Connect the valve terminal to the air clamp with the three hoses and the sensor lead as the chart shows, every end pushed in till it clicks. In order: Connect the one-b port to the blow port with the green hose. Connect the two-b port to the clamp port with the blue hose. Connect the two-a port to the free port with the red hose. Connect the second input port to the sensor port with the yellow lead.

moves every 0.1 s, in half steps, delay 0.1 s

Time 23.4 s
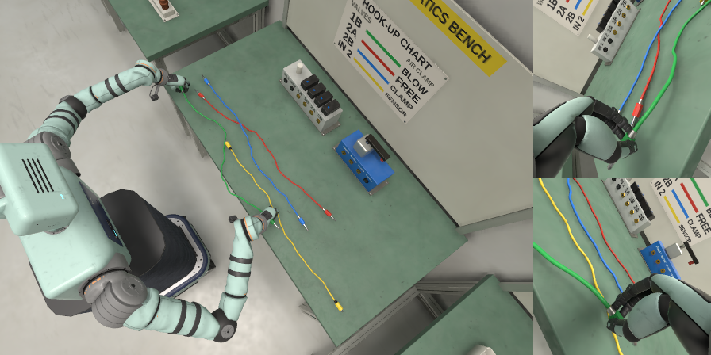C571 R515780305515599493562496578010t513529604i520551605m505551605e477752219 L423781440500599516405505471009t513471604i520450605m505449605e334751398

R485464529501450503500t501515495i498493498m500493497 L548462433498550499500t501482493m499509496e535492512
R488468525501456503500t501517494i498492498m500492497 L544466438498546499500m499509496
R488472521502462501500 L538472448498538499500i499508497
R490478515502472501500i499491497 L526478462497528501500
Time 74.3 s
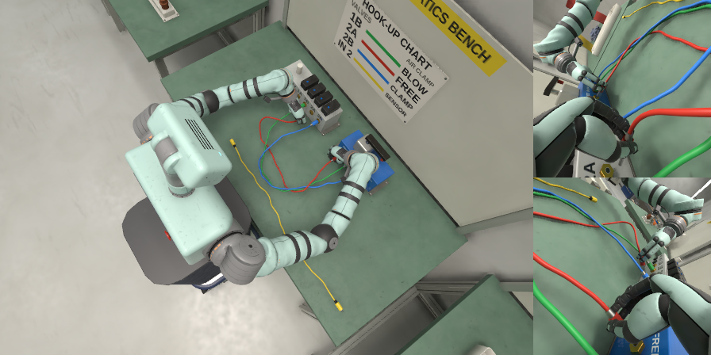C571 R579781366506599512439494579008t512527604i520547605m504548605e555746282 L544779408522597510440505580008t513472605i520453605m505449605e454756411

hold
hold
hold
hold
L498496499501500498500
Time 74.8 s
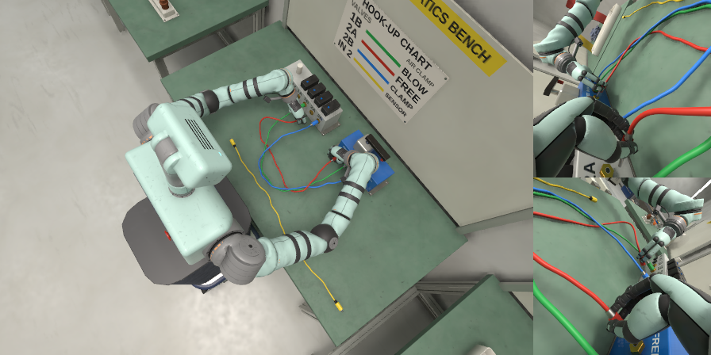C571 R579781366506599512439494579008t512527604i520547605m504548605e555746282 L544779408522597510440505580008t513472605i520453605m504450605e454756411

L498498499504500493500t500485496
L498498499508500488500
L497500498512500482500
L497500498517498475500
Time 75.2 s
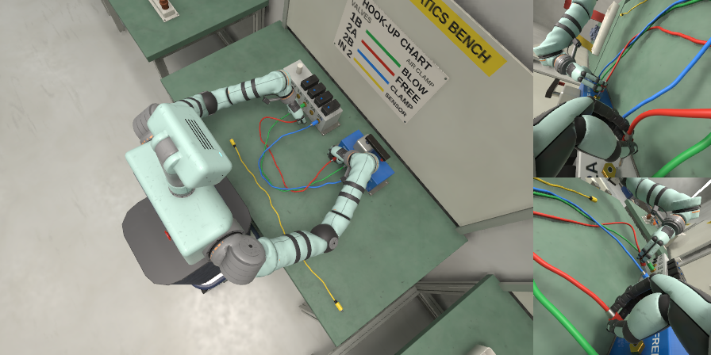C571 R579781366506599512439494579008t512527604i520547605m504548605e555746282 L545779408528595514441505581008t512472605i520453605m504450605e453758411

L498498499516498477500e480530477
L502498501512500482500
L507500504507500490500
L510498507t500484494
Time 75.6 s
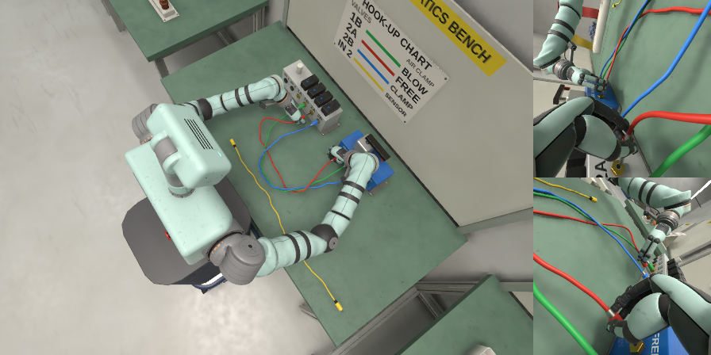C571 R579780366506599512439495579008t512527604i520547605m504548605e555745282 L545780409542587524441506581008t512472605i520453605m504450605e448764407

L509496504
L506498502t500483494i499505499
Lt501482493i499506498m500511495
L498496499
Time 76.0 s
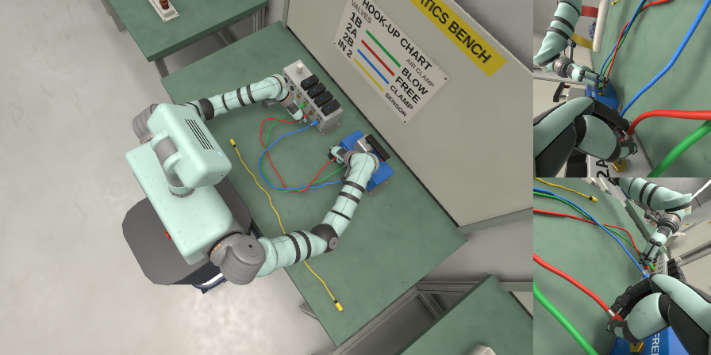C571 R579781366506599512439494579008t512527604i520547605m504548605e555746282 L547780410542587524441506581008t512471605i520453605m504450605e449763407

Li499505498
hold
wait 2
R500494500 L500498500
R502494501t504527489i498488495m500486493 L503500502t502474489i498508496m500515493
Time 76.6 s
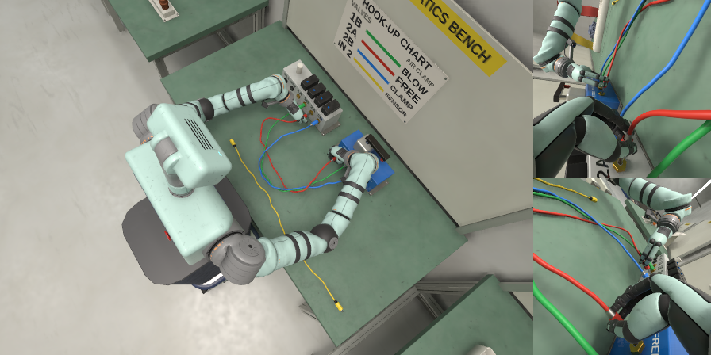C571 R579780366506599512439495579008t512527604i520547605m504548605e555746282 L547780410542587524441506581007t512471605i520454605m505450605e449763407

R507494504t504530486i497486494m500484491 L507500504t502471487i498510496m500516492
R510494507 L510500507t503471486i498510495
R514494507t503530485i497485493m499483491 L513498509i498510496
R518496510 L517498511t503468484i497511495m495517491
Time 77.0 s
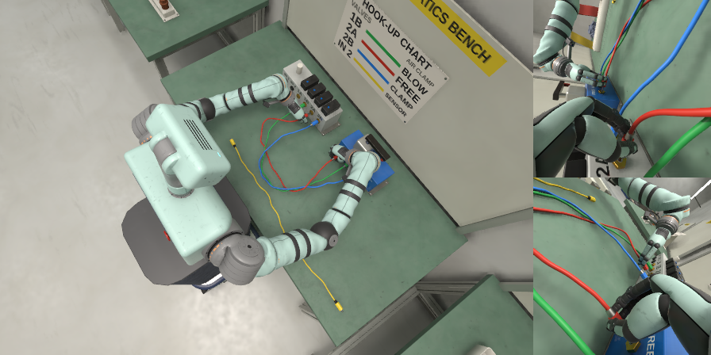C571 R580780367506599512439494579008t513528604i519548605m503548605e556744284 L549780412542587524441506581007t512471605i520454605m509450605e451762407

R521498512 L521500512
R521498512 L520500513
R523498513 L520498516
R526500515 L525498520t504468483i496514494m497515493
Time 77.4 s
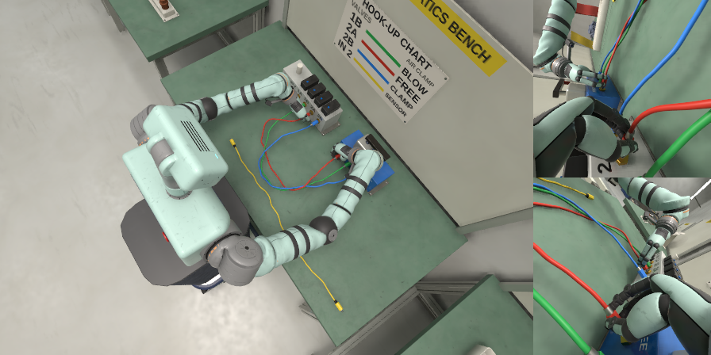C571 R583779369506599512439494579007t516528604i524547605m503548605e555741288 L551780413542587524442506581007t514471605i520453605m507450605e454761407

R524502514 L525500520
R521500512 L522498517
Rt501530485i493486494m501484491
R514500507 L514498512
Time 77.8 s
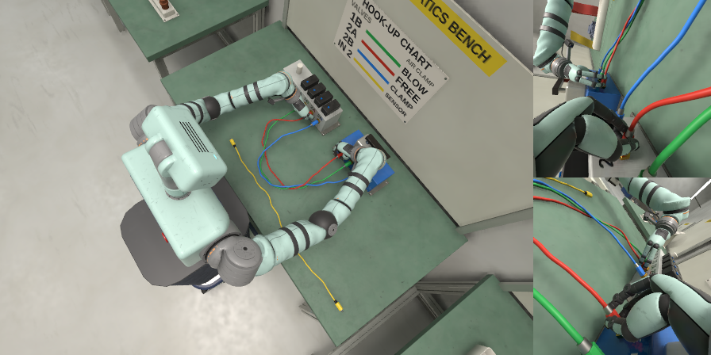C571 R585780370506599512439494579007t517528604i525548605m503548606e555738293 L554780414542587524442506581007t517470605i516451606m501450605e457759407

R509500504 L507498507
R503500499 L502498504
R500500500 L499496502
R498498499 L497496501
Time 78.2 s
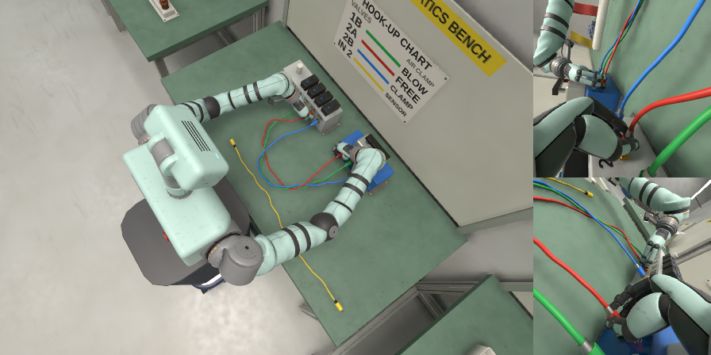C571 R585780370506599512439495579008t516529604i522549605m503549606e555740291 L553780414543587524442506581007t516470604i516451606m501450605e456759407

R498498499 L498496499
hold
hold
R500498500500500500500t501516494i497492497m501491496 Lt501483493i501510496m503509496
Rt501500500i501500500m500499500 Lt501500500i500501500m500501500
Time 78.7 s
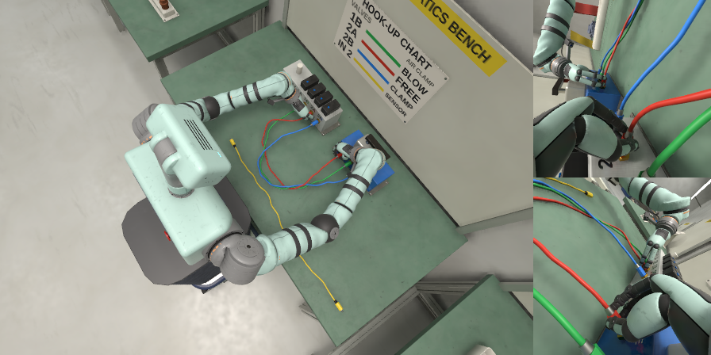C571 R584780370506599512439495579008t515528604i521548605m503549606e556741289 L553781414543587524442506581007t515470605i515451606m500450605e455760407

Rt500499500i500501500m500501500 Lt500501500i500499500m500499500
Rt500499500i500502500m499502500 Lt500501500i499498500m499498500
Rt500499500i500502500m500502500 Lt500501500i499498500m499497500
Rt500498500i500503500m500503500 Lt500502500i499497500m499497500
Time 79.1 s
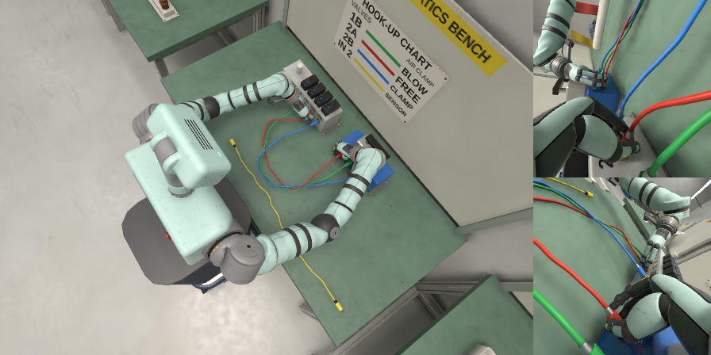C571 R584780370506599511439495579012t516526604i522550606m503550606e556740290 L553780414542587525442506581012t516473605i516449606m501449605e455760407

Rt499493500i500509500m500508500 Lt498508499i501491499m501491500
Rt498492500i499508500m501507500 Li503493499m502493500
Rt498495500i498505500m502505499 Lt498505499m504496500
Rt498499500 Lt498502500i503499500
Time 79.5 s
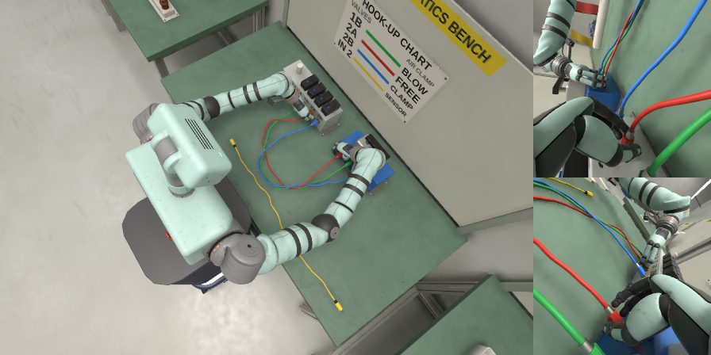C571 R585780370506599511439495579024t515521604i522557606m503557606e556741289 L553780414542587525441506581024t515478604i516442605m501441605e455760407

Li502500500m503501500
Li502500500
hold
Li501500500m501500500
hold
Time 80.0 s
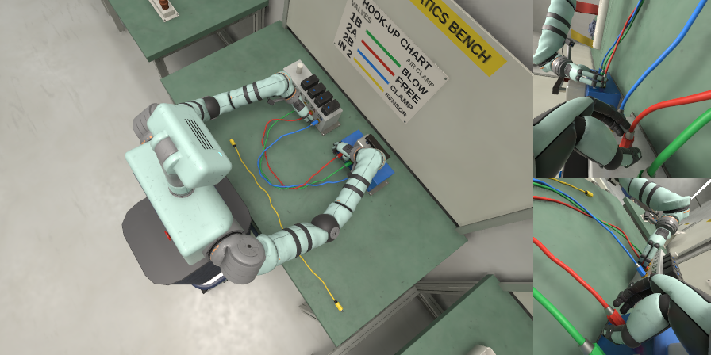C571 R585780370506599511439495579026t513520604i520559606m505558605e556741289 L553780414542587525441506581027t513480604i520441605m505441605e455760407

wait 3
R495496497
hold
R498496496
hold
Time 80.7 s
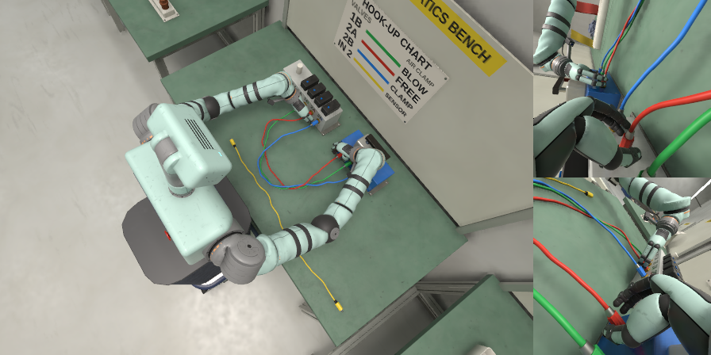C571 R584780370506599511439495579026t513520604i520559606m505558605e556741289 L553780414542587524441506581027t513480604i520441605m506441605e455760407

hold
hold
Le496486517
L498496499e490472537
Le488462543
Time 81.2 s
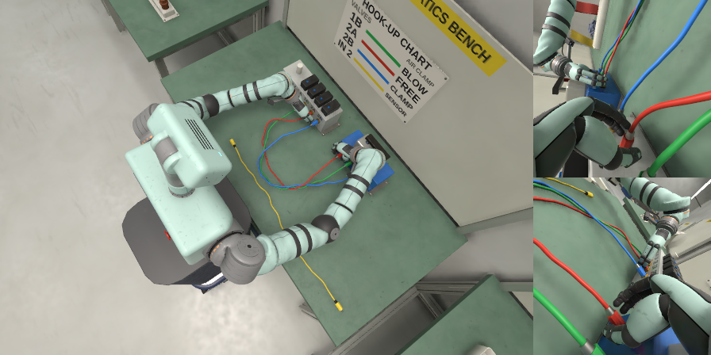C571 R584780369506599512439495579026t513520604i520559606m505558605e556741289 L553780414542587525441506581027t513480604i520441605m506441605e454759409

Le489460541
Le495470525
hold
hold
